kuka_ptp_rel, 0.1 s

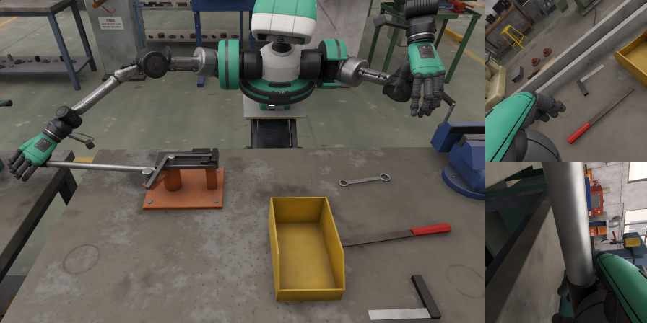R joints -41 124 -21 44 -110 -15 -136, 527 -844 49, 15 -69 -71, 98 1 21, 21, tips 14 29 124, 21 65 125, 4 65 125, -12 65 122, -27 68 109. L joints 104 38 -34 86 57 -115 26, 565 264 328, 1 0 -100, -100 -1 -1, 96, tips 15 12 123, 21 -106 124, 4 -106 125, -13 -107 122, -28 -104 102. Torso joints 162. Camera 1270 -163 707, -77 1 -64, 1 100 0

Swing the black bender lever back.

R: GRIP(5.8)
